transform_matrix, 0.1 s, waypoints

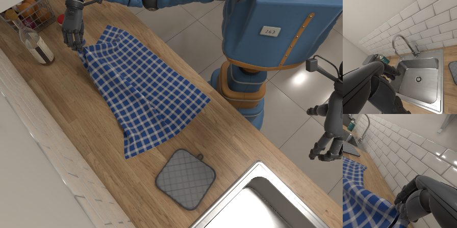R 172 -788 168, 37 -4 -93, 92 -8 37, 0, tips 16 47 120, 24 57 125, 6 60 125, -13 53 121. L 566 -28 385, 0 0 -100, -100 0 0, 96, tips 17 13 122, 29 -106 123, 6 -107 125, -18 -107 121. Camera 784 -379 990, -38 -2 -92, -6 100 0
right matrix: 0.086 0.924 0.373 0.172 0.996 -0.078 -0.036 -0.788 -0.004 0.374 -0.927 0.168; gripper: 0.000; thumb: 0.016 0.047 0.120; index: 0.024 0.057 0.125; middle: 0.006 0.060 0.125; ring: -0.013 0.053 0.121
left matrix: 0.002 -1.000 0.003 0.566 -1.000 -0.002 0.002 -0.028 -0.002 -0.003 -1.000 0.385; gripper: 0.096; thumb: 0.017 0.013 0.122; index: 0.029 -0.106 0.123; middle: 0.006 -0.107 0.125; ring: -0.018 -0.107 0.121

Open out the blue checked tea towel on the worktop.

right matrix: 0.020 0.946 0.325 0.172 1.000 -0.019 -0.007 -0.792 -0.001 0.325 -0.946 0.141; thumb: 0.022 0.077 0.102; index: 0.023 0.034 0.113; middle: 0.006 0.048 0.119; ring: -0.013 0.052 0.121
left matrix: 0.002 -1.000 -0.001 0.566 -1.000 -0.002 0.001 -0.028 -0.001 0.001 -1.000 0.385
